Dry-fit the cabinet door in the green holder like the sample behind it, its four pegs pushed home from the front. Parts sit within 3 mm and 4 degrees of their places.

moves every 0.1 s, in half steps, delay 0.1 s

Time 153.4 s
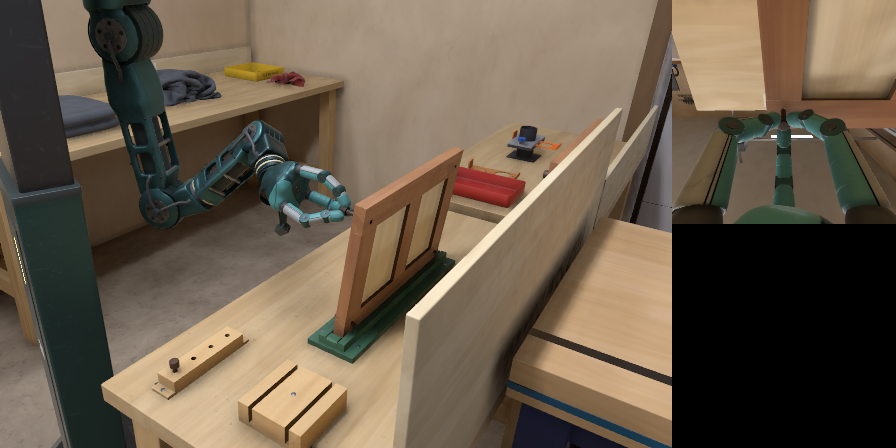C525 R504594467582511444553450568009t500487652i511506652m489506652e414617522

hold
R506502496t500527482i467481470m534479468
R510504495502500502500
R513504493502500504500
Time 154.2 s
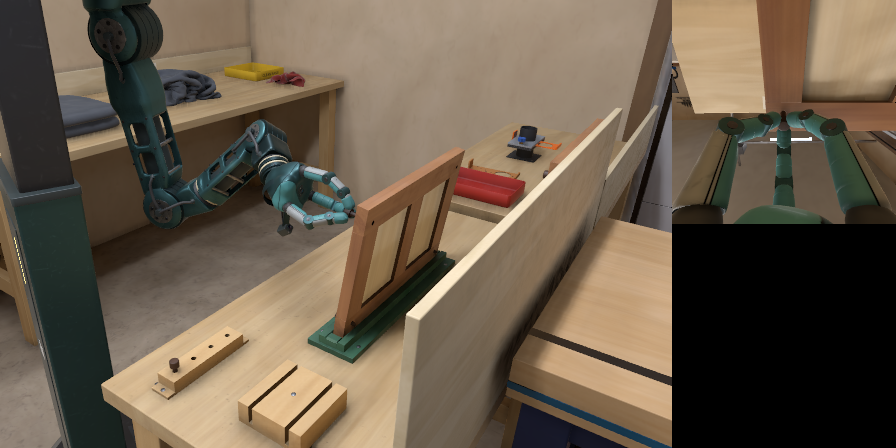C525 R507594466582514445554450568009t500487652i511506652m489506652e417617521

R515504491
R515504491i467481471m534479469
R515506491
R515506493
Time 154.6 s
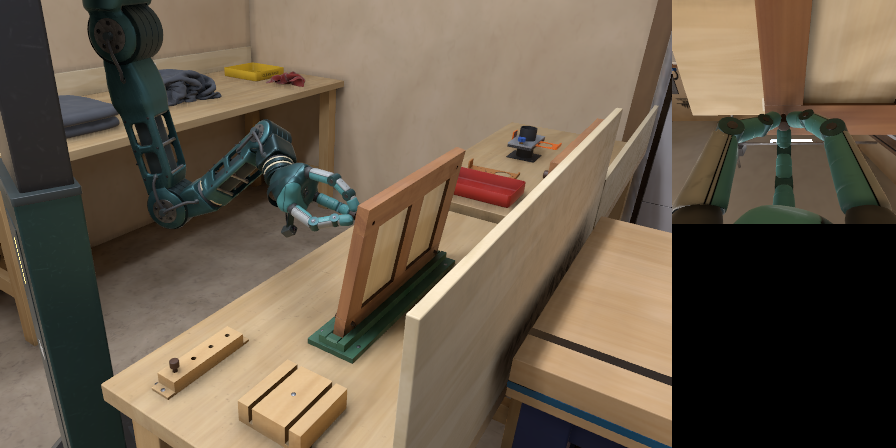C525 R509595464582514445554450568009t500487652i511506652m489506652e419616520

R513506493
R515506491
R515506491
R515506493
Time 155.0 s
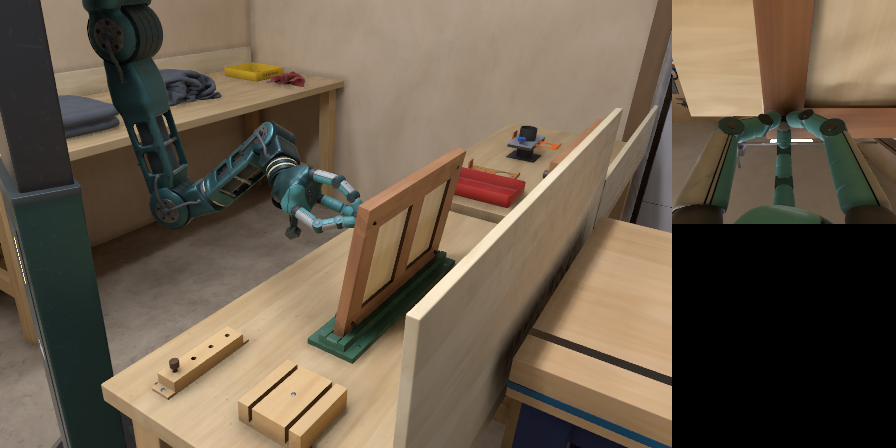C525 R510595463582514445554450568009t500487651i511506652m489506652e421616520

R504502498i467481470m534480470
hold
hold
hold
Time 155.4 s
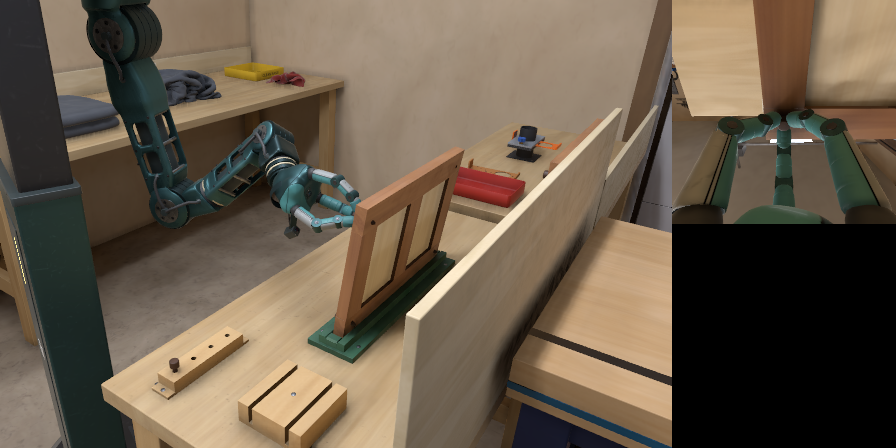C525 R510595463582514445554450568009t500487651i511506652m489506652e420616520

R510504495
hold
R512506495
R515506493
R519506489502500502500
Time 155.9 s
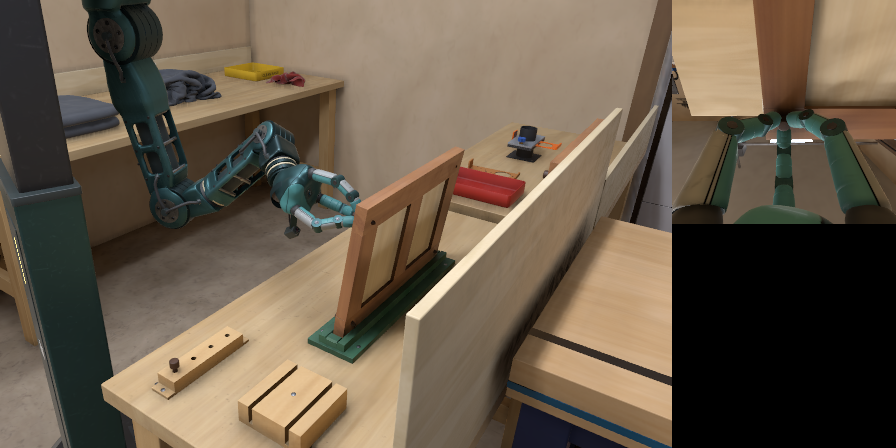C525 R510595464582514444554450568009t500487651i511506652m489506652e420616520

R523508488
R525508484
R506504496
hold
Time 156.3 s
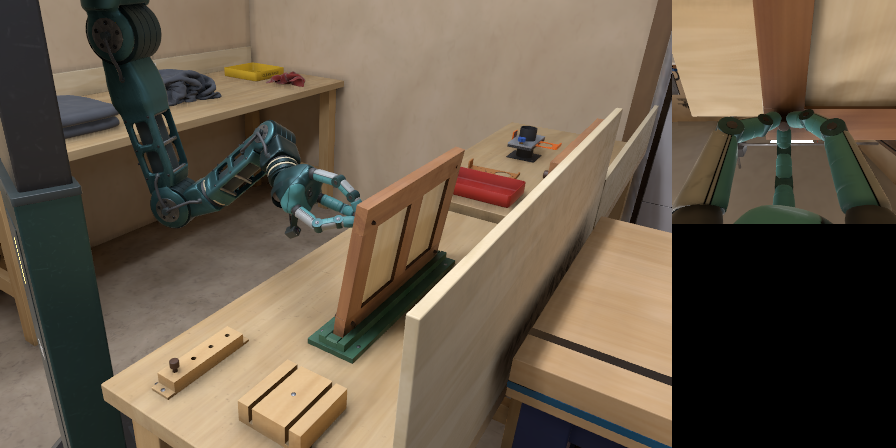C525 R510595463582515444555450567009t500487651i511506651m489506651e421616520

hold
hold
hold
R510506495
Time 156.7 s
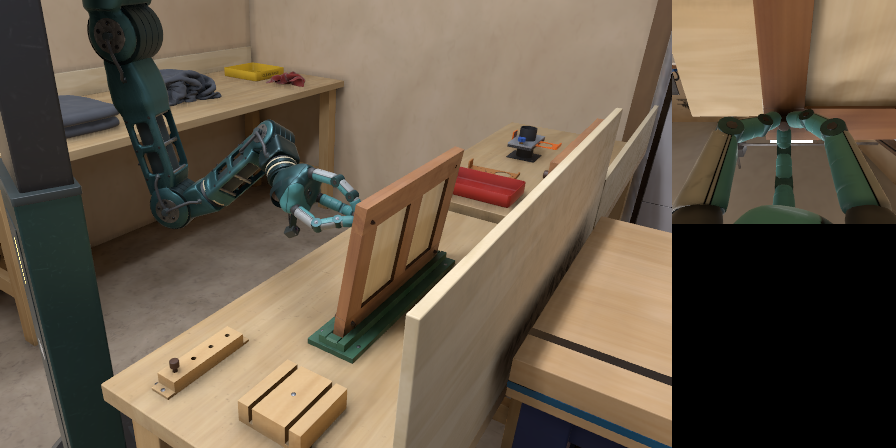C525 R509595464582515444555450567009t500487651i511506651m489506651e420616520

R508506497500500500500
R500506502498500498500
R494506506496500494500
R489506509494500494500
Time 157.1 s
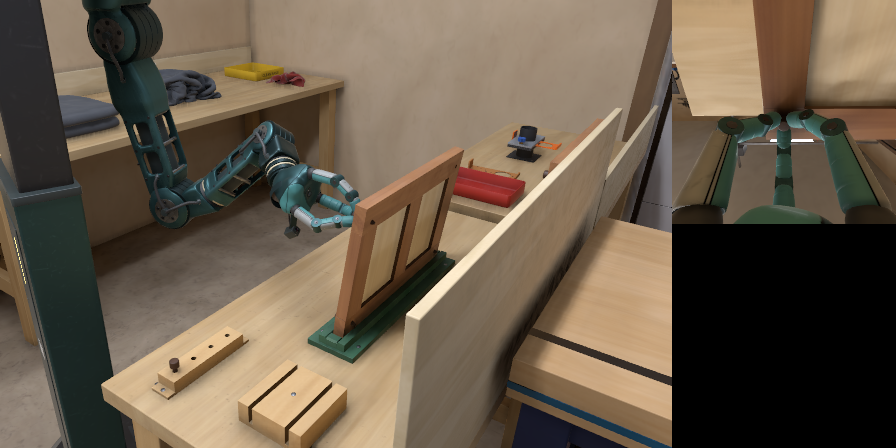C525 R509595464582513444554450568009t500487651i511506651m489506652e418617521

R485506511494500494500
R481506513495498492500
R481508515495498492500
R483508513494500494500
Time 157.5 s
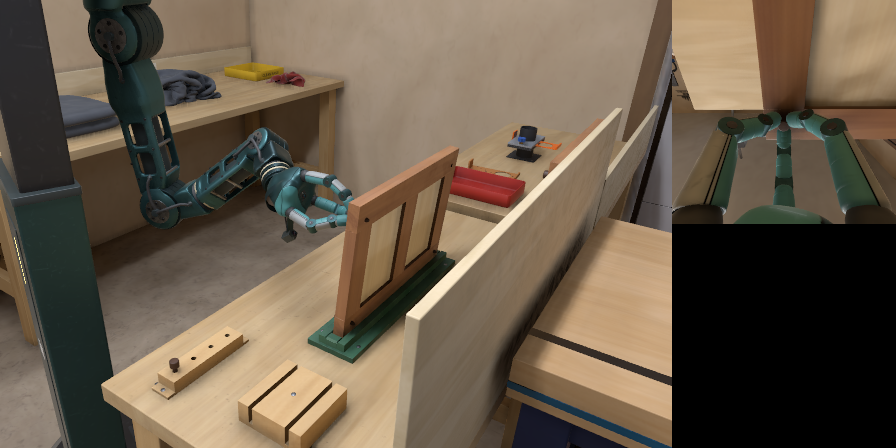C525 R506595466583505444551450570009t500487651i511506651m489506652e411618522

R487506509496500496500
R494506506498500498500
hold
hold
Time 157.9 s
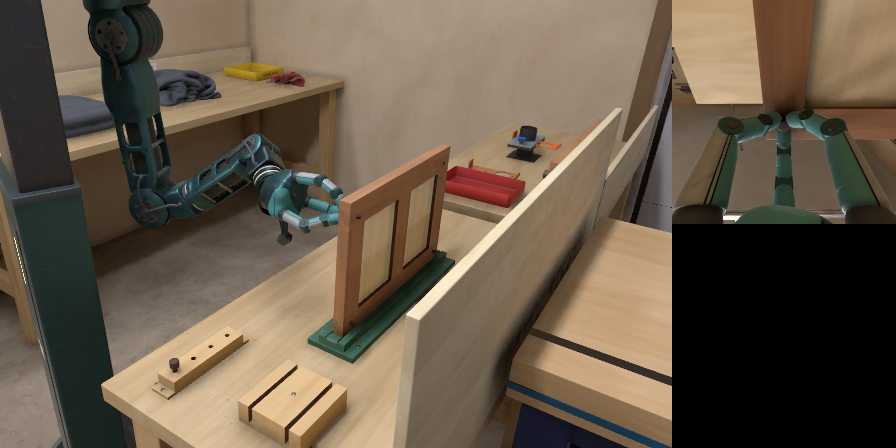C525 R504596468583501444549450571009t500487651i510506651m489506652e407618523

R500504500t500525484i469482474m531482474
Rt500512494i485491491m516491491
R498504502t500499500i500500501m501500500
R496504504t500499500i501500500m499500500
R481504513t500498499i501501499m499500499
R464504522t500498500i501501499m499500499
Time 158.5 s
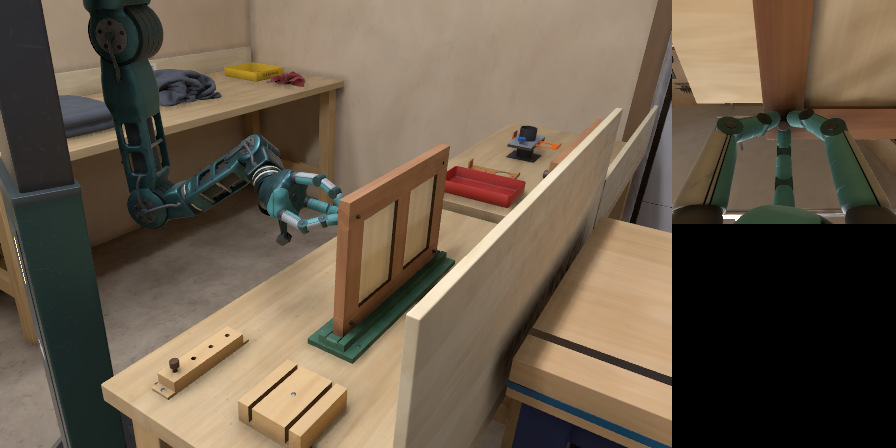C525 R503596468583501444549450571013t500485652i512507653m486508653e406618524

R448512520501500510500t500496500i503502499m499501499
R443526508502502524500t500495500i506504500m495503499
R451542480505502538500t500495501m495503501
R463554453509500549500i505503501m496502501
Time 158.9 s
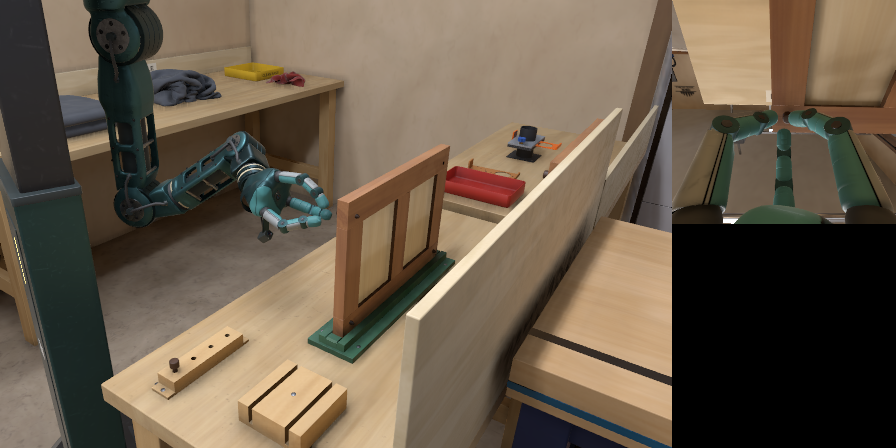C525 R492600471582511444555455571021t500481651i516509651m484509652e398618525

R463560435512498555500
R453560432514496557500
R438554435516496555500
R430548437516494555500
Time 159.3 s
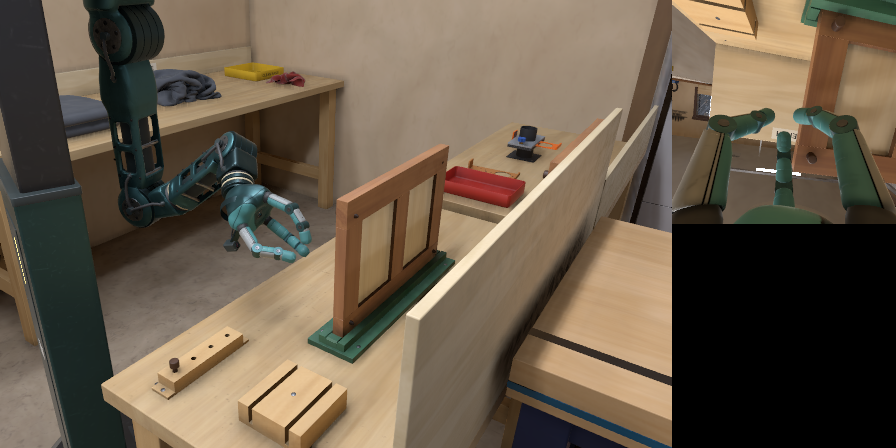C525 R483613458572546448567473569027t500478652i519511652m481511653e404618523

R428544441516492555500
R430540443516492555500
R432536447516492555500
R433530451518492555500
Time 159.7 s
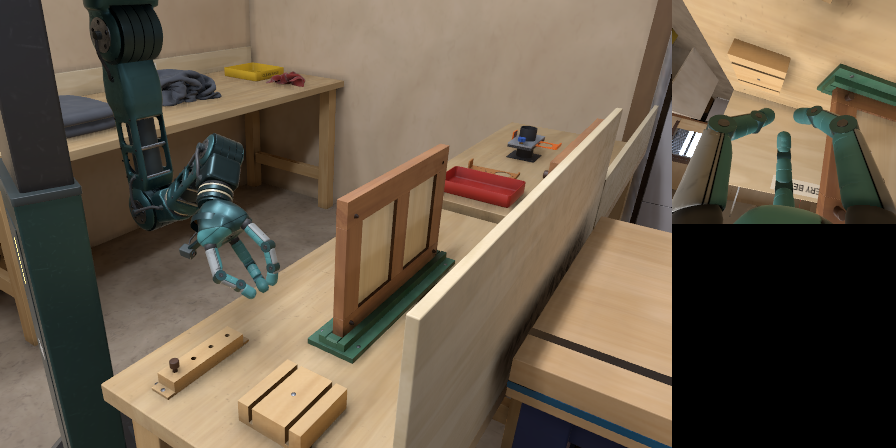C525 R468623446550576459570491570027t500478652i519511652m481511653e412617516

R433524457522492554500
R433518459526490552500
R431514461531488548500
R430514463533486542500
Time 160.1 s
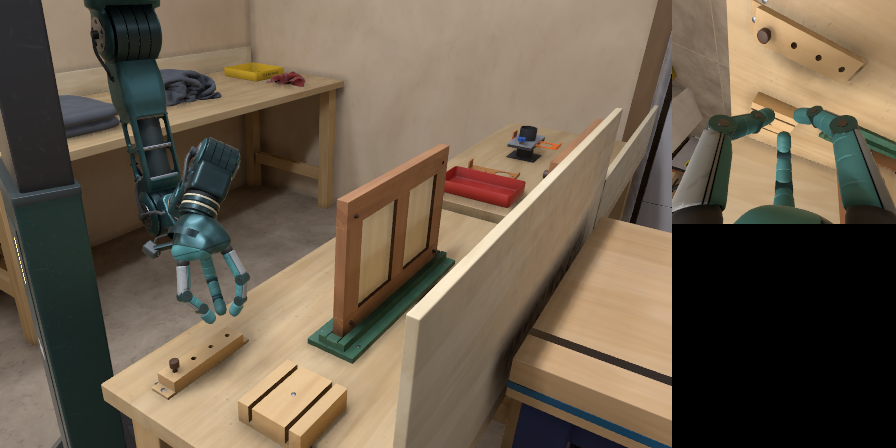C525 R452628438520595476566505575027t500478652i519511652m481511653e420614503

R434524467534486532500
R442534474528486524500
R465540485517492513500
R488538497
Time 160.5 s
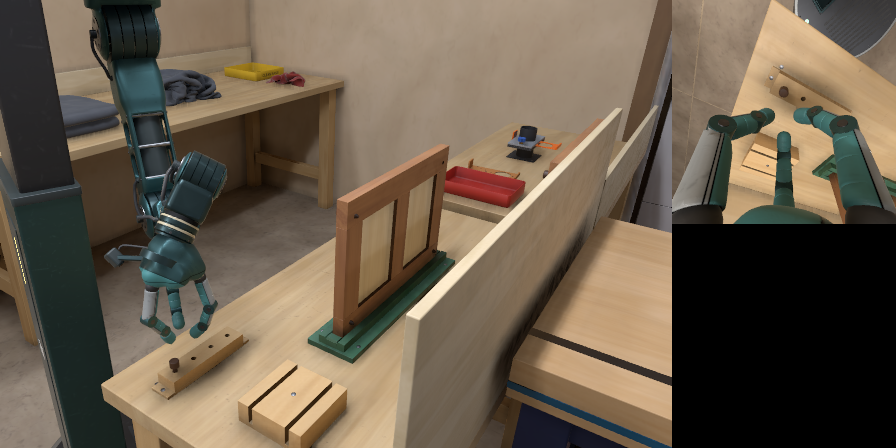C525 R439634432500600500557500582027t500478652i519511652m481511653e420611495

R500526502
hold
hold
hold
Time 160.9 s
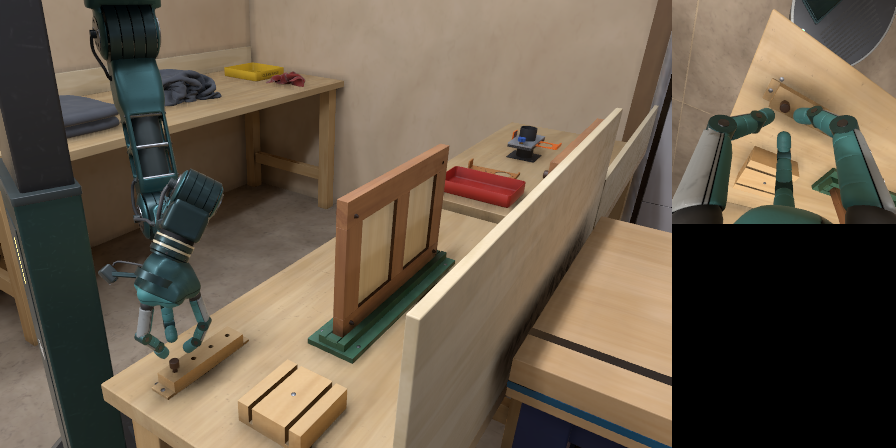C525 R439639432500600500557500582027t500478652i519511652m481511653e419612497

hold
hold
R496518502
R492536503500498498500
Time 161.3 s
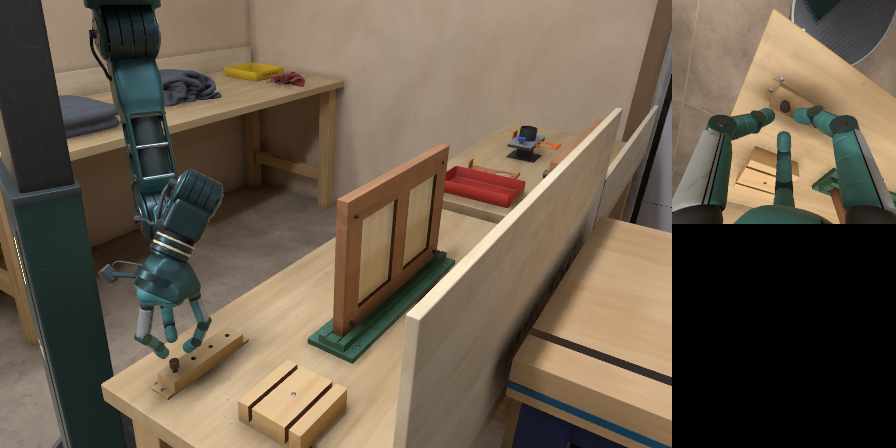C525 R439639432500600500557500582027t500478652i519511652m481511653e419612497

R492544503
R496536502
R500520500
hold
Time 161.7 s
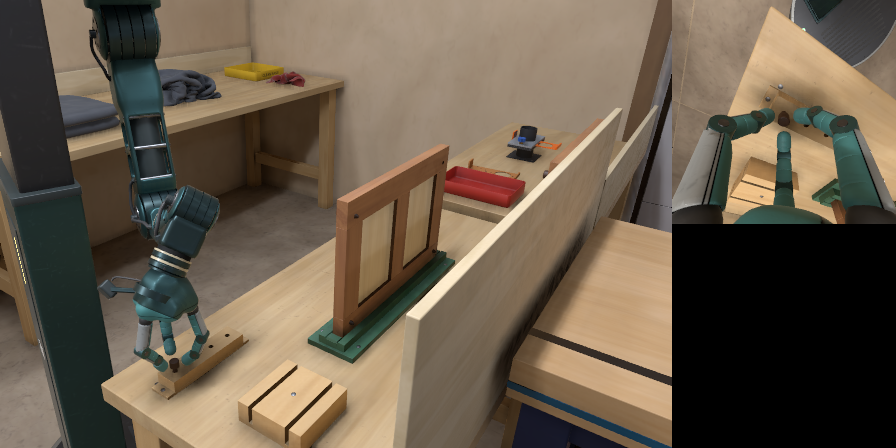C525 R437647433500600501556499583027t500478652i519511652m481511653e417614500

hold
R500500500
Rt500503500i498499500m503498500
Rt500505500i496498500m505497500
Rt500505500
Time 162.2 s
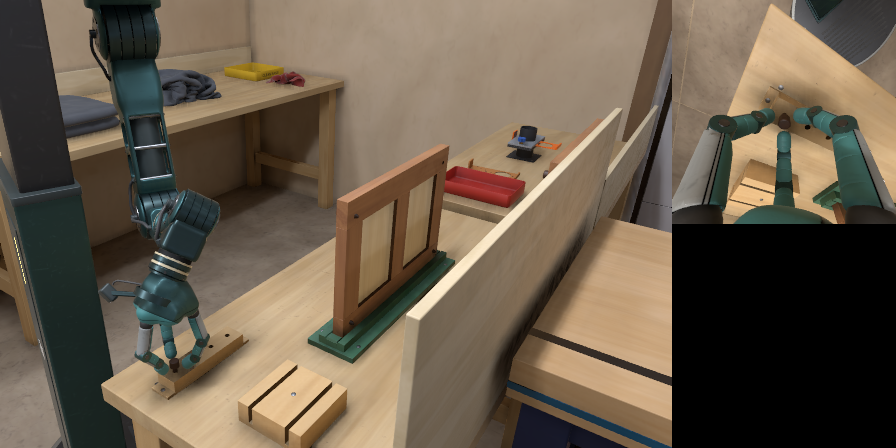C525 R437647433501600500556499583023t500481653i518510652m483510653e417614500

Rt500505500i496498500m505497500
Rt500505500i496498500m505497500
Rt500505500i496498500m505497500
Rt500505500i496498500m505497499
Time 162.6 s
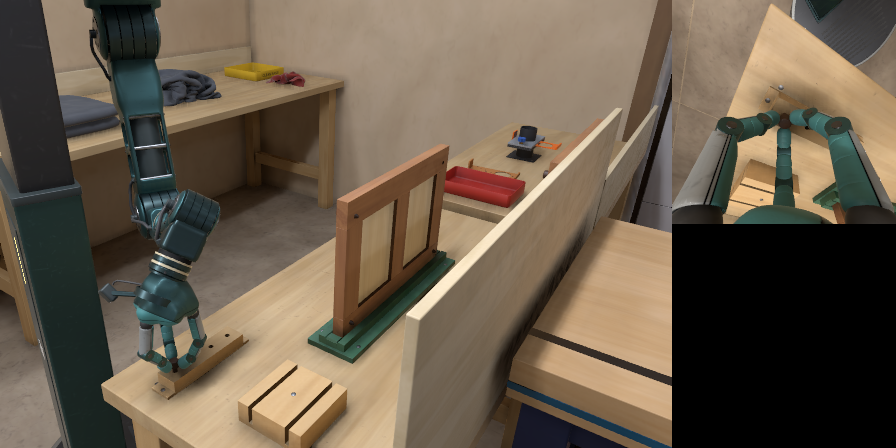C525 R437647433500600500556499583013t500486653i514508653m488507653e417614500

Rt500506497i492495496m509495495
Rt500517490i478487485m522487484
Rt500526481i467481472m533481471
Rt500528480i465480469m534481470
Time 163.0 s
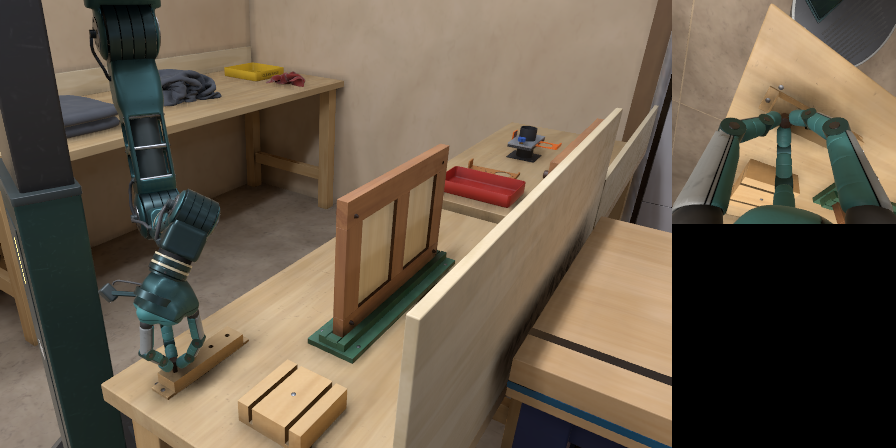C525 R437647432501600500556499583009t500489651i514508653m491505651e417614500

Rt500526482i464479468m532482472
Rt500525483
Ri464479469
hold
R498496502
R498476502
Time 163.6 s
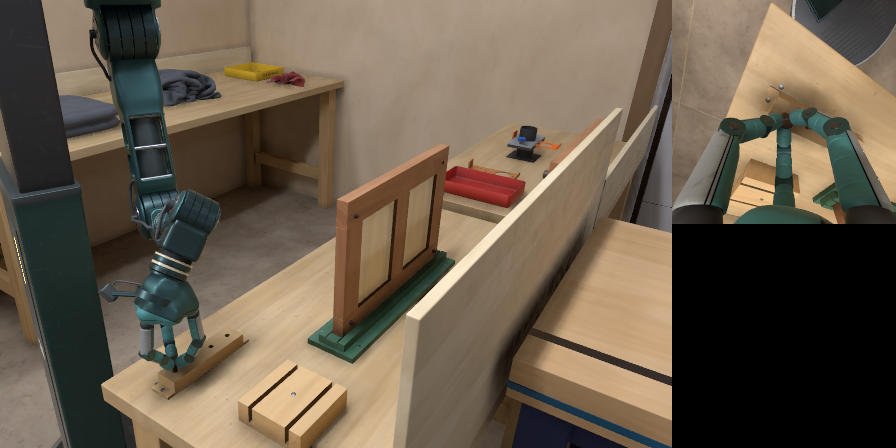C525 R437647432501600500556499583008t500490651i514508653m491505651e417614500

R504454504t500524484i464479468m532483473
R523442520492498503500m532483473
R545442539484494505500m532483473
R566456561478492504500m532484474
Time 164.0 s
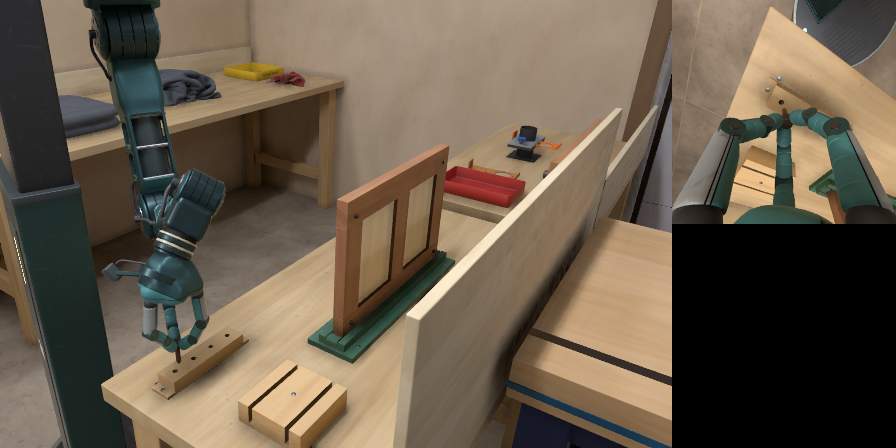C525 R442636436499600494555505583008t500490651i514508653m491505651e419613501

R577468574472490502500m532484474
R578474582470488500500t501524484m532484474
R578474582470488496500t501524484m532484474
R579474580472486492500t501524484i464479467m532484474
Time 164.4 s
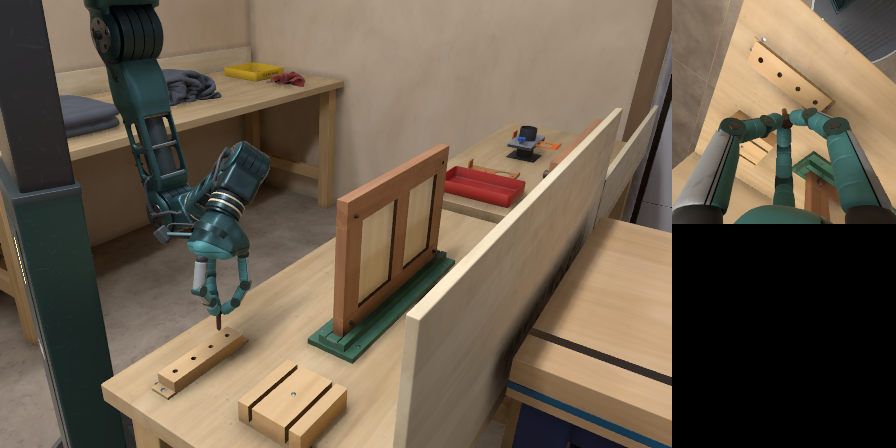C525 R458630452500596473548524584008t500490651i514508653m491505651e421615512

R577476580473484490500t501524484m532485474
R577474580473482488500t501524484m532485474
R576474582475482486500t501524484m532485474
R576474582475482484500t501524484m532485474
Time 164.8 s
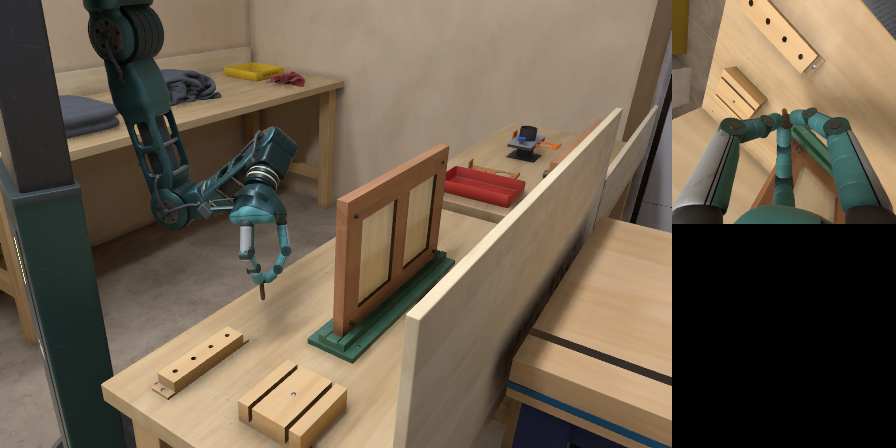C525 R474624468511588455541537583008t500490651i514508652m491505651e421616520

R574474584475482482500t501524484i463479467m532485474
R572474583477480482500t501524484m532486474
R570474583477480482500t501524484m532486474
R568474585477480480500t501524484m532486474
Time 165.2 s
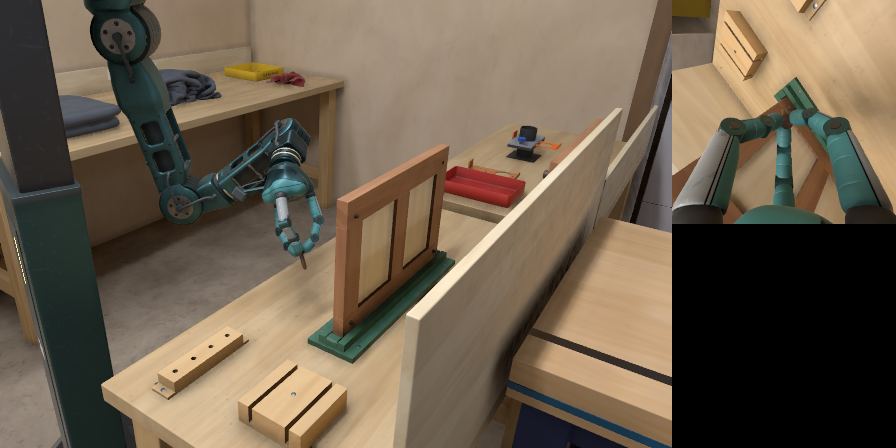C525 R490618485528577442535548581008t500490651i514508653m491505651e423616526

R568472585477482478500t501524484i463479466m532486474
R568472585479482478500t501523485m532486475
R568472585479482480500t501523485m532486475
R566472585477482480500t501523485m532487475
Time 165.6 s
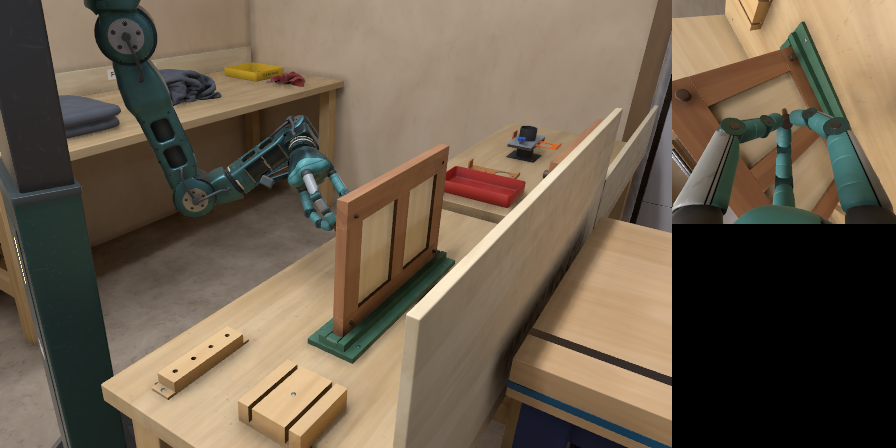C525 R505612503547561436532556576008t500490651i514508652m491505651e427614533

R566472587477482478500t501523485m532487475
R566472587478482476500t501523485m532487476
R566472587478482476500t501523485m532487476
R566474585478482476500t501523485i463478465m532487476
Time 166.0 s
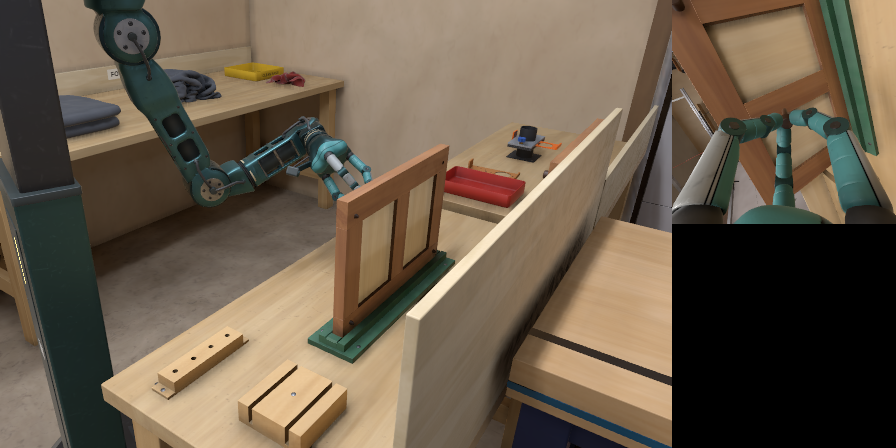C525 R519605521563541434533563570008t500490651i514508652m491505651e433611541

R566474585476482476500t501523485m532487476
R566474585476482474500t501523485m532487476
R564474585476482472500t501523485m532487476
R563476575478480474500t501523485m532488476
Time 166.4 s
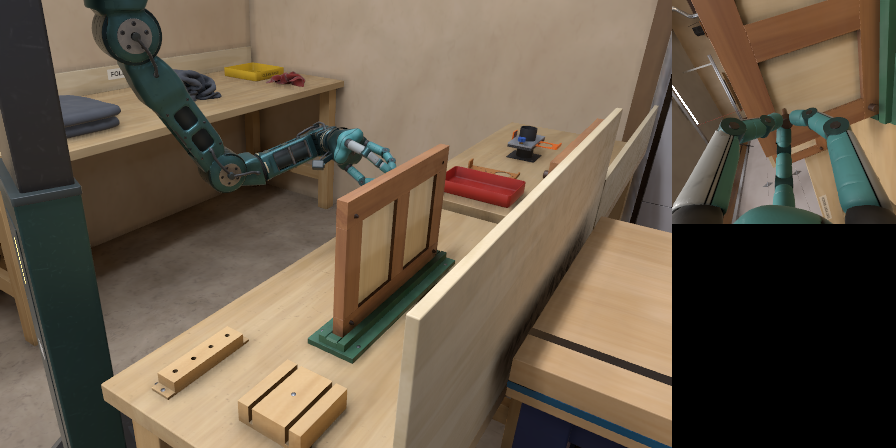C525 R533599539576516437537569562008t500490651i514508652m491505651e441605550

R562480561479480478500t502523485m532488476
R552488526487488487500t502523485m532488476
R540496495t502518490i467481472m526492484
R521502485500498500500t502514492i470483476m523494487
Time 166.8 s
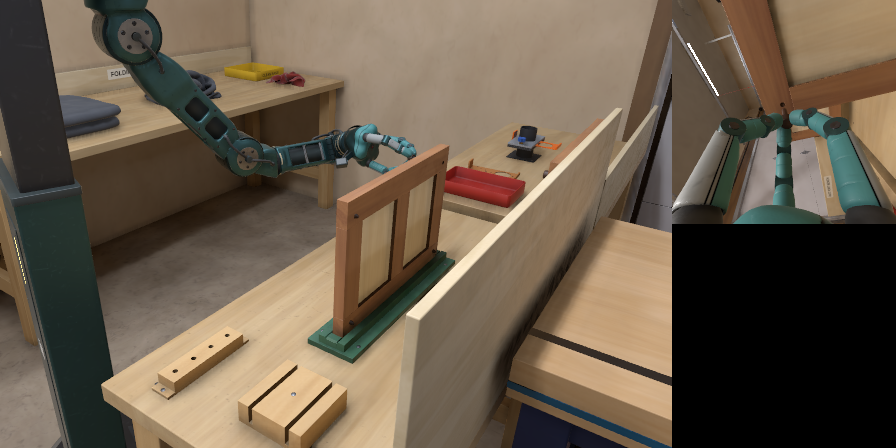C525 R545596546582501443539571558008t500490651i514508652m491505651e449598554

R507502492t502514492m523494487
Rt502515492i467481472m523494487
Rt502515492m523494487
R500500500t502515492m523494487
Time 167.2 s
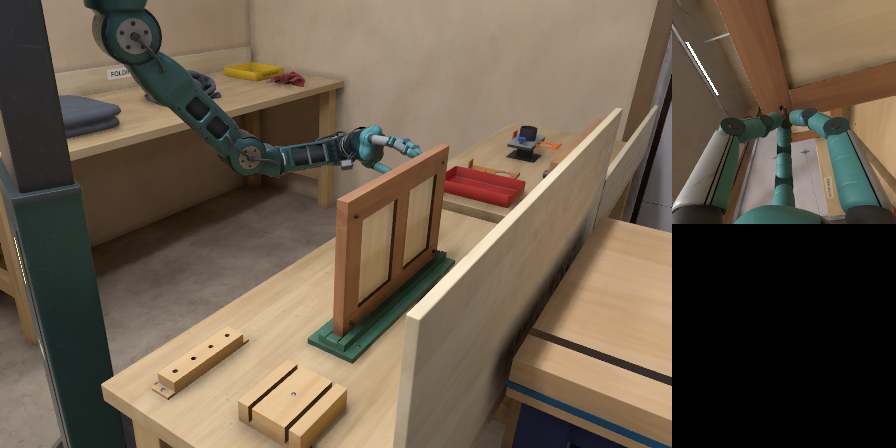C525 R545596545583502444539571559009t500489651i514508652m491505652e449598553

R502496500502504502500t502515492i467481472m523495487
R504492498502506502500t502515491i467481471m523495486
R508492495502504502500t502515491m523495487
R515496491502502504500t502515491m523495487
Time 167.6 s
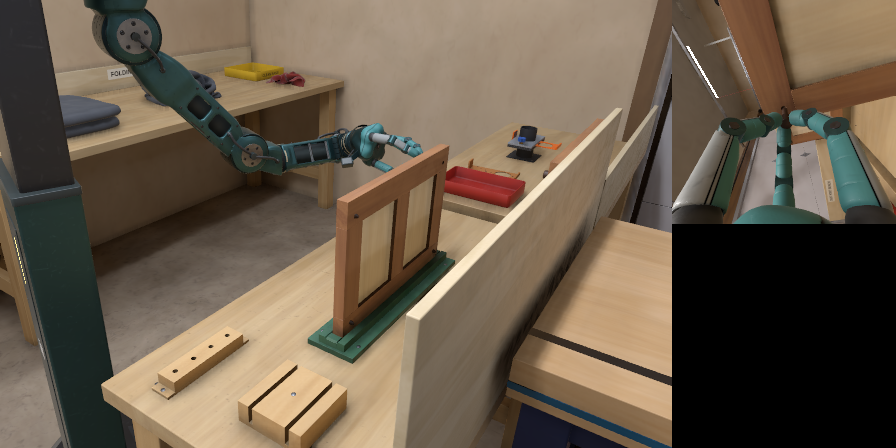C525 R546595545581503441539571559009t500489651i514508652m490505652e451597554

R517496489504500504500t502515491i468481472m523495487
R517494489506500506500t502515492i468481473m523495487
R515494489506500506500t502515492i468481472m523495487
R515496489503500508500t502515492m523495487
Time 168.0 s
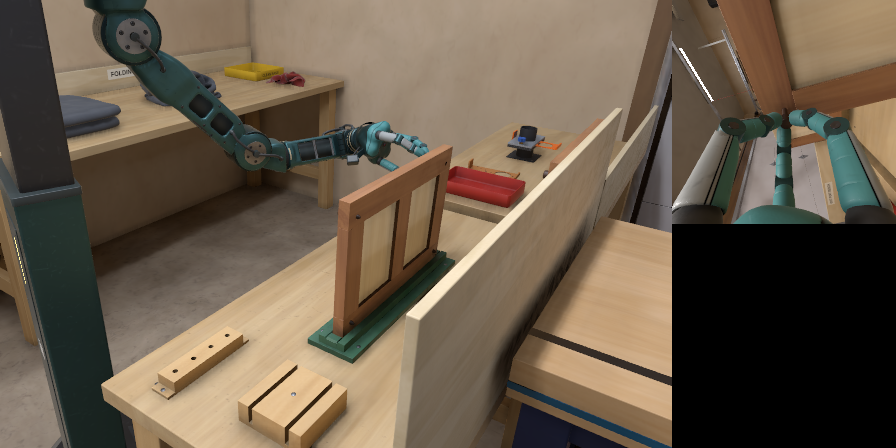C525 R550594542581508442537570561009t500489651i514508652m490505652e453596553

R515496489503500508500t502515492m523495488
R517496489506500506500t502515491i467481471m523495487
R517498489506500506500t502515492m523495488
R515500489t502515492m523495488
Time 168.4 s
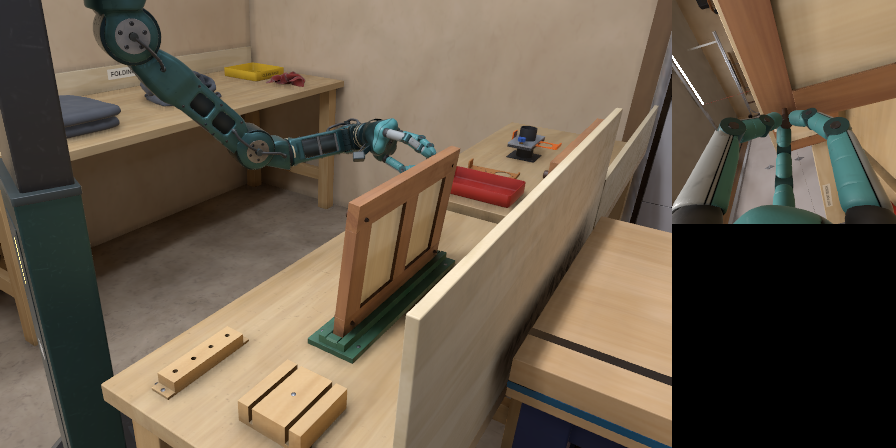C525 R553593540580515442533570563009t500489651i514508652m490506652e455594553

R509500491502500502500t502515492i468481472m523496487
R504500494t502516491i467480470m525494486
Rt502519489i464479466m528492482
Rt502522487i462478463m531490479
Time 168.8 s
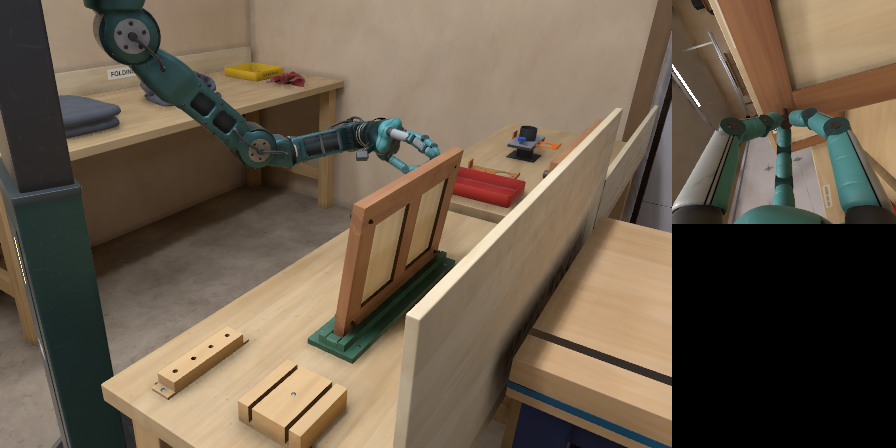C525 R554593539580516442532570564009t500489651i513508652m490506652e456594552

R502502498t502523485m532489477
R506502496t502523485i463478464m532489477
R510502495500500502500t502523486m532490478
R513504493502500502500t502522486m532490478
R513504491502500502500t502522486m532490478
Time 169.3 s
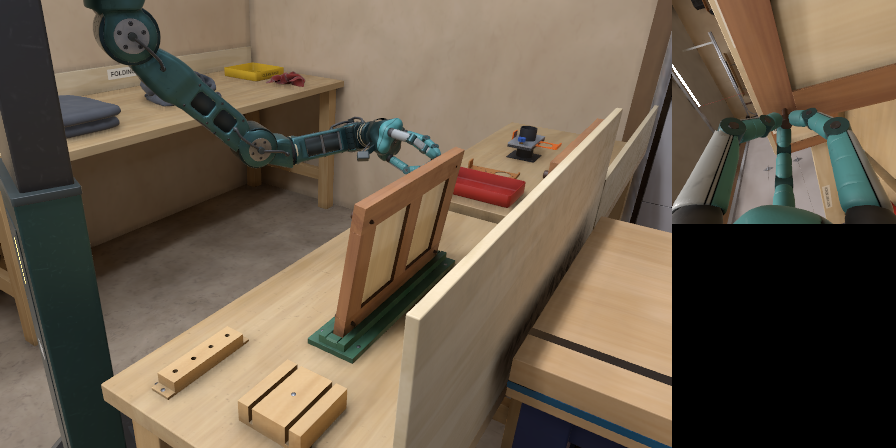C525 R555593539580516442532570564008t500489651i514508652m491505652e457593552

R513504491502500502500t502522486m532490478
R515504491t502522486m532490478
R515504491502500504500t502522486m532490478
R515504491t502522486m532490478
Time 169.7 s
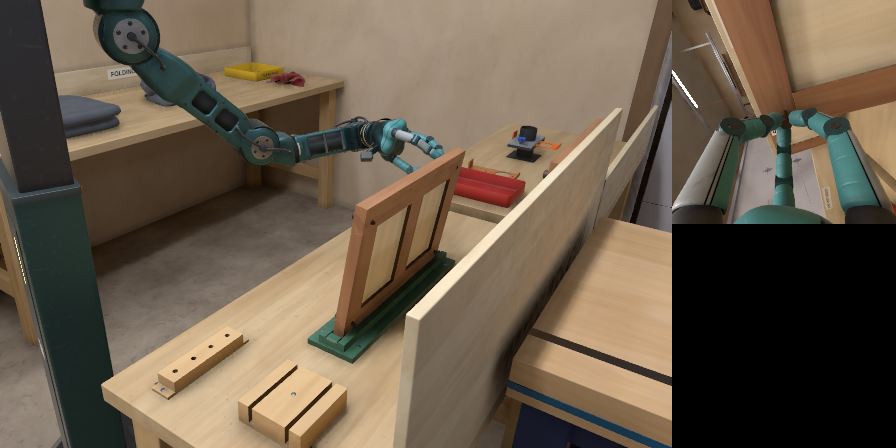C525 R557594538580517442532570564008t500489651i514508652m491505652e458592552

R515506491t502522486m532490478
R515506489t502522486m532490478
R515506489t502522486m532490478
R515506491t502522486i463478463m532491478
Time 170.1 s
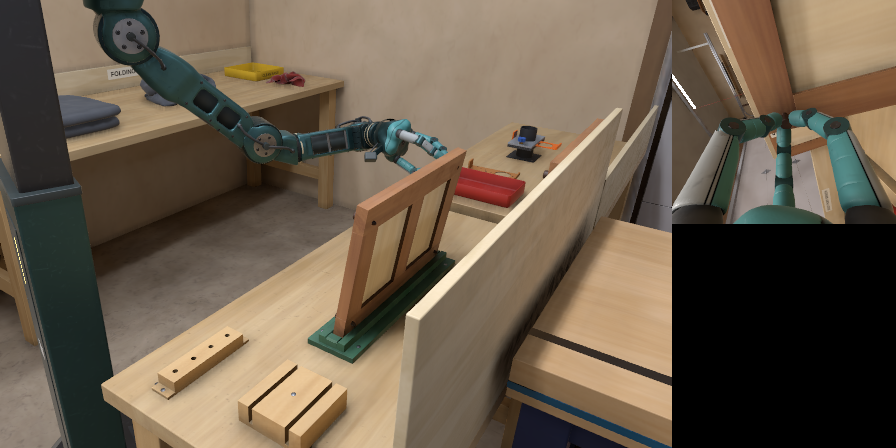C525 R559594536579518442531570565008t500489651i514508652m491505652e460590552

R515506491t502522486m532491478
R515506491t502522486m532491478
R515508491t502522486m532491478
R515508489t502522487m531491479
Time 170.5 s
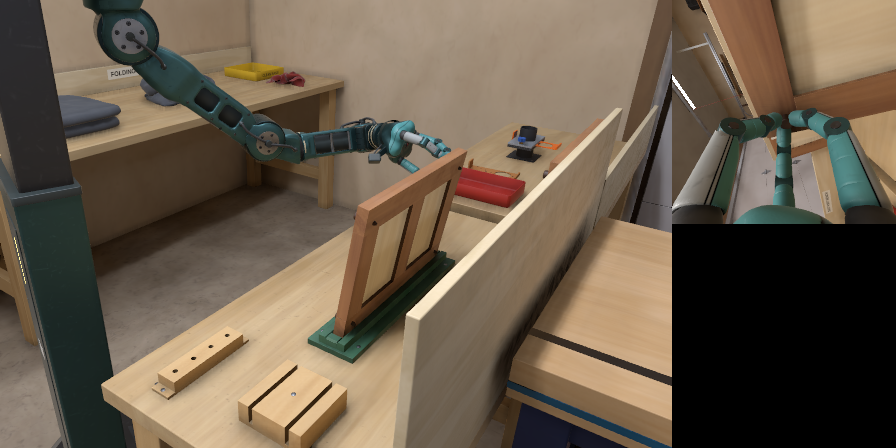C525 R560594535579518442531570564008t500489651i514508651m491505651e461589552

R506504496t500526483i466480472m532481471
hold
hold
hold
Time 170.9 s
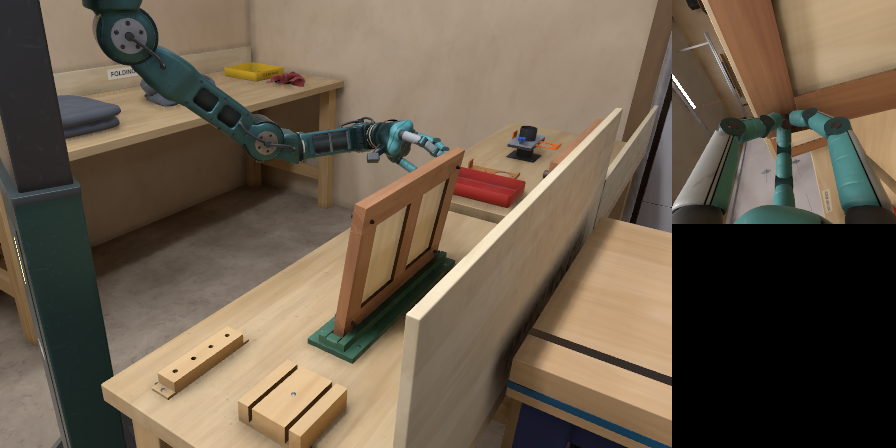C525 R560594536579518442531570564008t500489651i514508652m491505651e461590552

hold
hold
R502508498500500498500
R494508504496500494500
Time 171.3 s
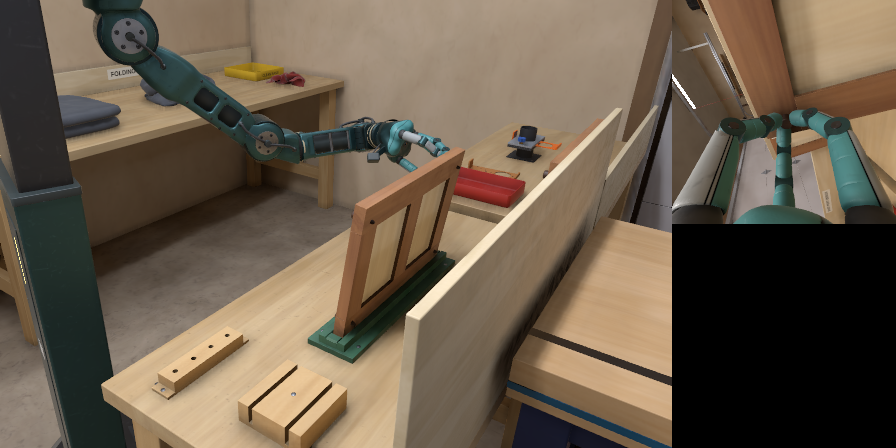C525 R560594536579518442531570564008t500489651i514508652m491505651e460590552

R489508507494500494500
R485508511494500494500
R481508513495500492500
R479508513495500492500
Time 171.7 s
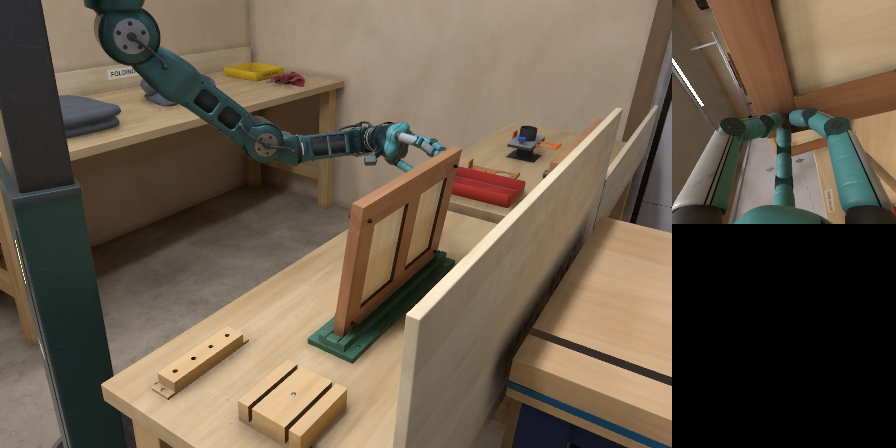C525 R557594537580511441535570562008t500489651i514508652m491505651e459591553

R481508513494500494500
R485508511494500494500
R492508505i465480471
hold
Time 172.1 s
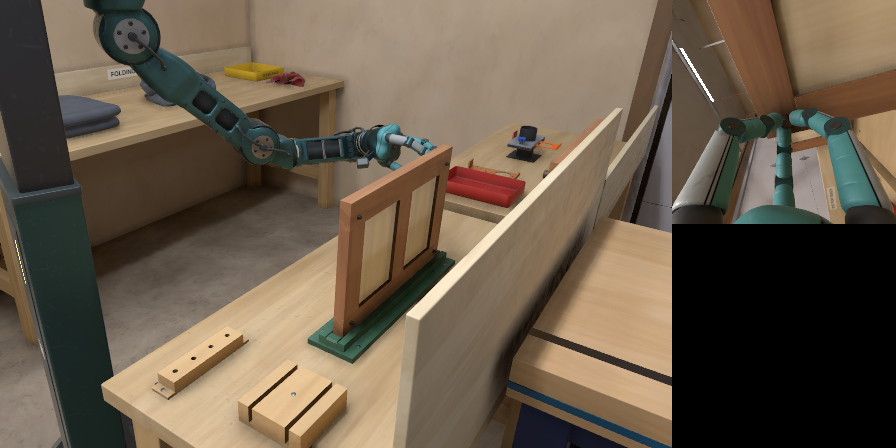C525 R554595540581504441539570559008t500489651i514508652m491505651e457592553

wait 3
R500506500t500514493i480488488m518490488
Rt500499500i499500500m501500500
R498506502i501500500m499500500
R496504504t500499500i501501500m499500500
R481502513t500499499i501501499m499500499
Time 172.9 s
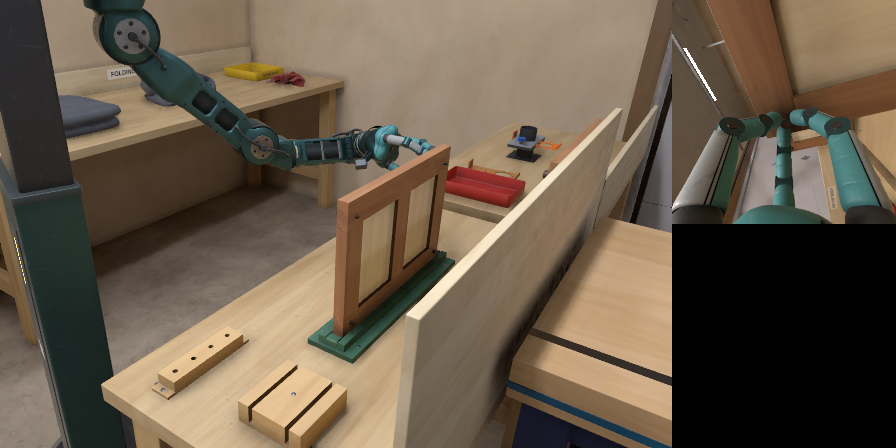C525 R553595540581504441539570559013t500486652i515509653m489506652e456593553

R466500524t500499499i502501499m499501499
R451494535t500491500i507504500m491505500
R445484538t500484501i512507501m485509501
R443478540t500480501i516509501m482511501
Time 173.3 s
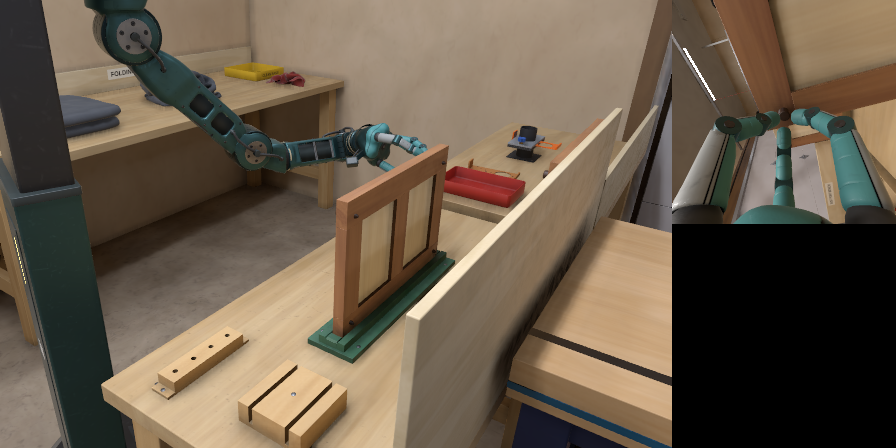C525 R546594545581505441539571559022t500482651i519511652m485509651e449598555

R445476536t500484501i513508500m485509501
R454478531t500490500i507504499
R462484525i503502500
R479490515t500498500
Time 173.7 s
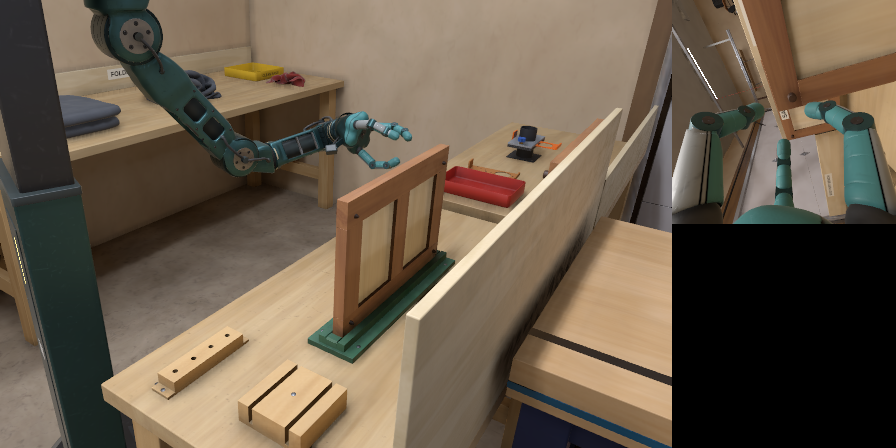C525 R535590553581505441539571559058t500463652i533519652m468518653e443601556

hold
hold
hold
hold
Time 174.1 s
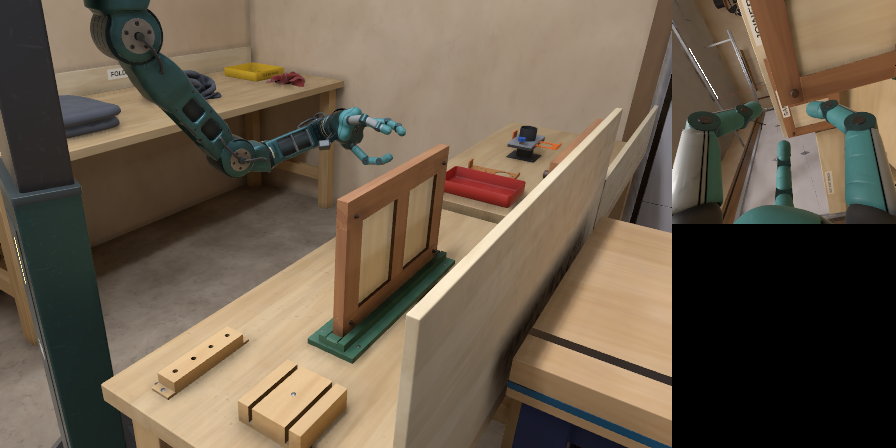C525 R533589554581505441539571559060t500462652i534519653m467519653e442601556

hold
hold
hold
hold
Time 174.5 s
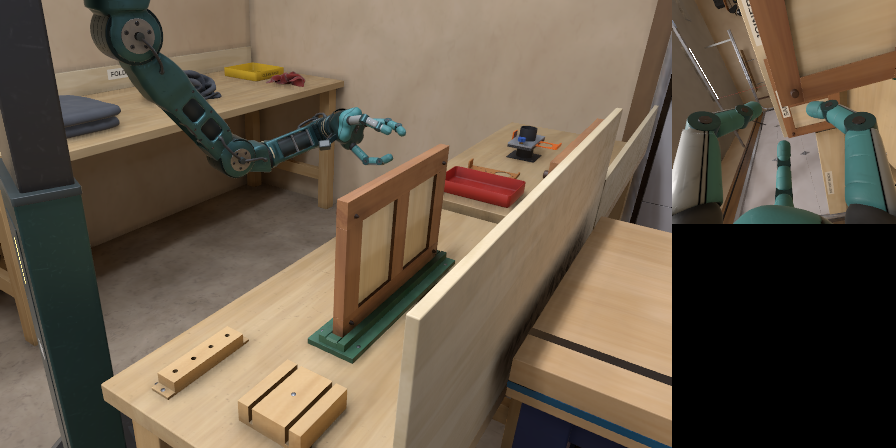C525 R533589554581505441539571559060t500462652i534519653m467519653e443601556

hold
hold
hold
hold
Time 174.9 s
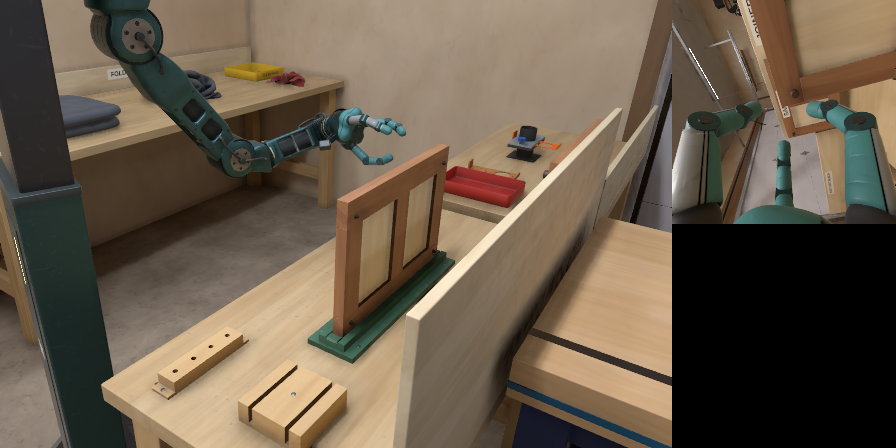C525 R533589554581505441539571559060t500462652i534519653m467519653e443601556

done
